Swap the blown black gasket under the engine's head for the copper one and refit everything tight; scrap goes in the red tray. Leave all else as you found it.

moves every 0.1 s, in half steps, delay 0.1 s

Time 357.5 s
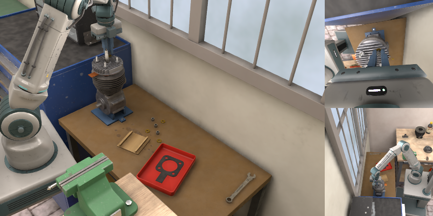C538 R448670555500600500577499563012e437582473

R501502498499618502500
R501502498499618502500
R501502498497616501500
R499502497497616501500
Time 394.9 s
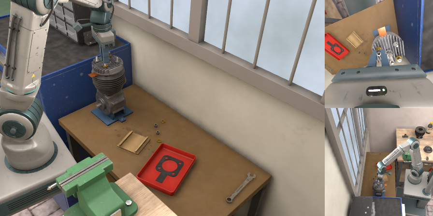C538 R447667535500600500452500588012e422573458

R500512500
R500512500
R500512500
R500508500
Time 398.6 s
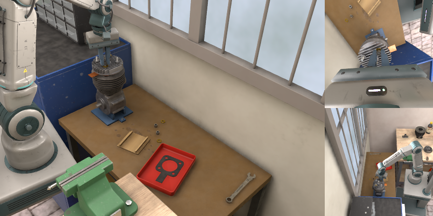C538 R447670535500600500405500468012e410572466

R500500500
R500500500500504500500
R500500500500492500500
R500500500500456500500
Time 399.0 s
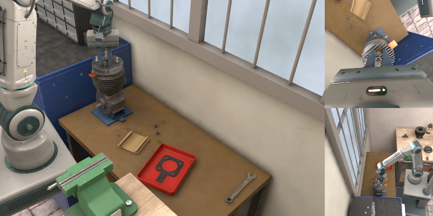C538 R447670535500600500401500488022e410572466

R500500500500418500500
R501500498501396498500e509500493
R500500500503390499500
R501500498502390501500
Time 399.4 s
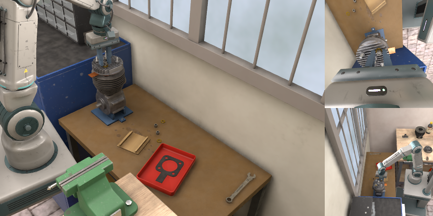C538 R447670535500600499417500444022e411572465

R500500500500390500500
R500500500500390500500
R500500500500390500500
R500500500500390500500
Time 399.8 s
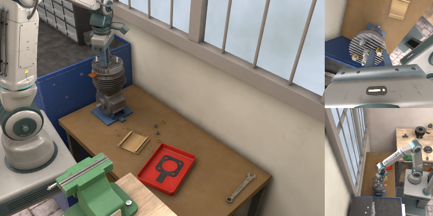C538 R447670535500600500489500401022e412572465

R500500500500390500500
R500500500502390501500
R500500500502388501500
R500500500500388500500
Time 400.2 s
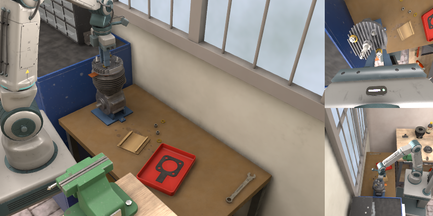C538 R447670535500600500562500422022e413572464

R498500499501390498500
R501500498503390499500
R501500498502390501500
R500500500500390500500e516502493
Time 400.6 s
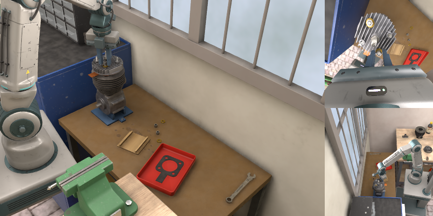C538 R447670535500600500599500488022e414572463

R500500500500390500500
R501500498501390498500
R500500500501390498500
R500500500500390500500
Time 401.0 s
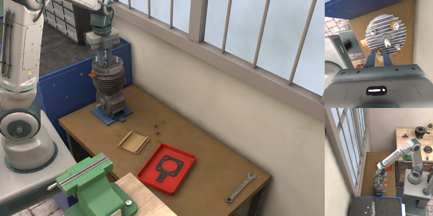C538 R447670535500600500585500553022e416572462

R500500500500390500500
R501500498502390501500
R498500499502390501500
R500500500500390500500e524506488
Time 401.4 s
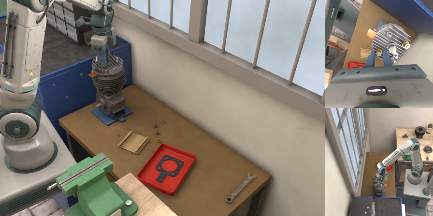C538 R447670535500600500514500599022e419573461

R500500500500390500500
R500500500502390501500
R500498500502398501500
R501500498500434500500
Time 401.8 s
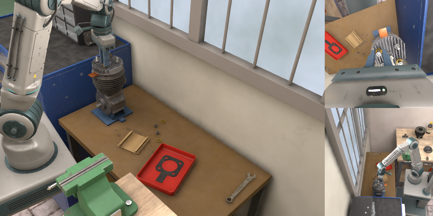C538 R447670535500600500448500586022e424574459

R501500498500472500500
hold
R500500500500500500478
hold
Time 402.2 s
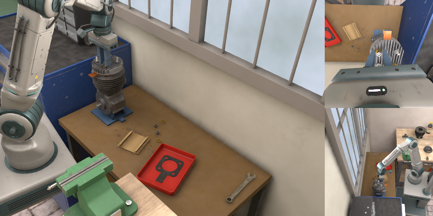C538 R447670535500600499425500566019e427575457

R502500501
hold
hold
hold
R502500501500544500500
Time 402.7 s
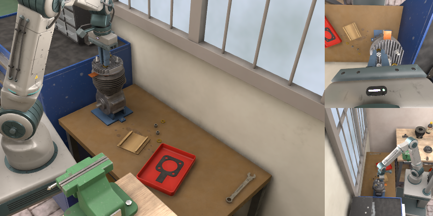C538 R447670535500600499425500566012e427575458

R502500501500586500500
R502500501500610500500
R502500501500612500500
R502500501500612500500
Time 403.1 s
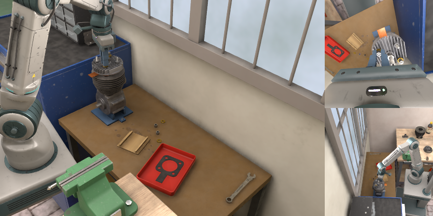C538 R447670535500600500455500589012e422574459

R502500501500610500500
R503500499498610499500
R503500499498612499500
R503500499497612501500
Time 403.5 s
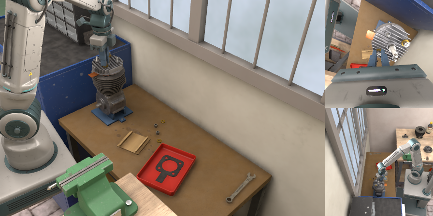C538 R447670535500600500530500595012e418573461

R501500498497612501500
R501500498497610501500
R501500498497610501500
R501500498497610501500
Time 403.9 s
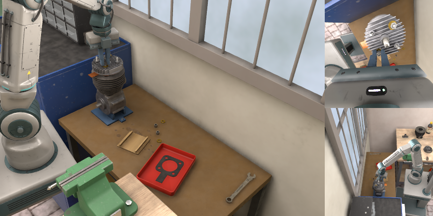C538 R447670535500600500593500537012e415572463

R501500498497610501500
R501500498497610501500
R501500498499610502500
R499500497499610502500
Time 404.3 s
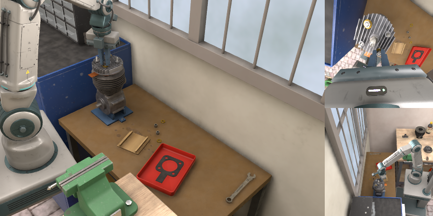C538 R447670535500600500596500471012e413572464

R499500497499610502500
R499500497499612502500
R499500497499612502500
R498500499499610502500
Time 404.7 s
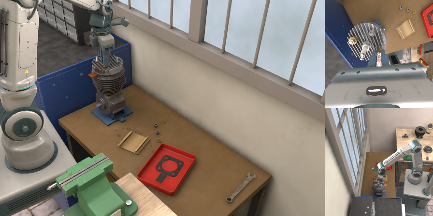C538 R447670535501600500548500412012e412572464

R498500499499610502500
R498500499499610502500
R498500499499610502500
R498500499501610503500
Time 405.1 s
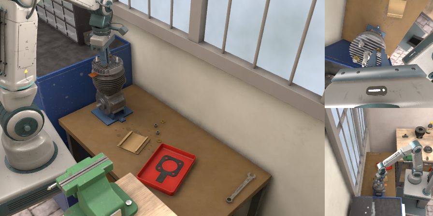C538 R447670535501600500463500407012e411572465

R499500502501610503500
R499500502499610502500
R499500502499602502510
R499500502499568502500
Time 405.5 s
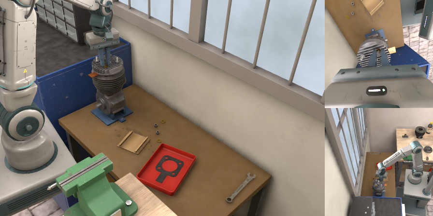C538 R447670534501600500409500460012e410572466

hold
hold
R501500498500492500500
R500500500502454501500e508500495
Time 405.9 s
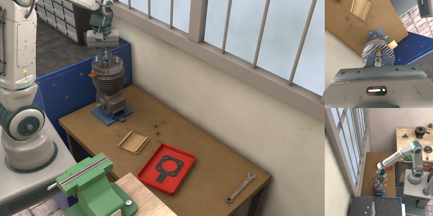C538 R447670535500600499401500488022e410572466

R500500500502412501500
R503500499501388498500
R500500500501382498500
R500500500500382500500
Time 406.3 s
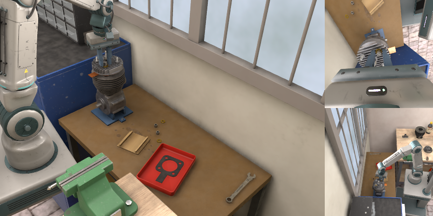C538 R447670535500600500419500442022e411572465

R500500500502382501500
R500500500502382501500
R498500499500380500500
R500500500500382500500
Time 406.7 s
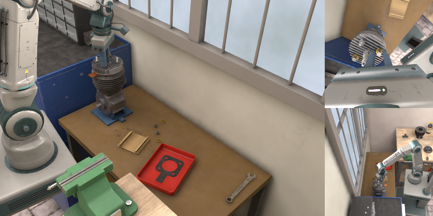C538 R447670535500600500488500401022e412572465

R500500500500382500500
R500500500502382501500
R501500498503382499500
R501500498503382499500
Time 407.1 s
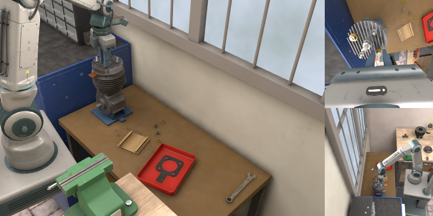C538 R447670535500600500566500425022e413572464

R500498500501382498500e514502492
R500500500500382500500
R502500501500382500500
R500500500500382500500
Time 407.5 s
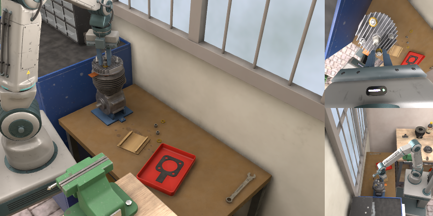C538 R447670535500600500600500498022e415572463

R498498499501382498500
R500500500502382501500
R500500500502382501500
R500500500500382500500
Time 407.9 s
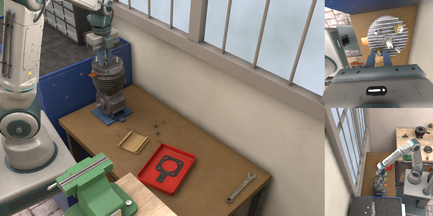C538 R447670535500600500569500572022e417573462

R500500500501382498500
R500500500503382499500
R501500498502382501500e527506487
R501500498500382500500
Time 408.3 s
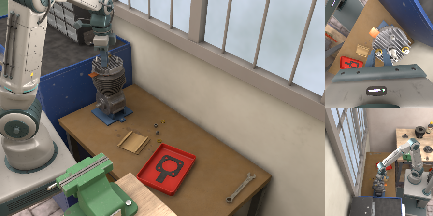C538 R447670535500600500493500600022e420573460

R500500500500390500500
R500500500500428500500
hold
R500500500
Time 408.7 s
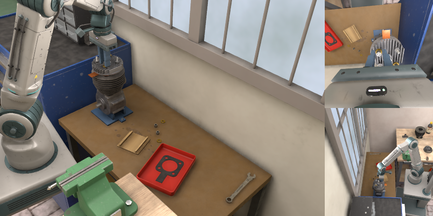C538 R447670535500600499431500573022e426575458

R497500501502500501478
hold
hold
hold
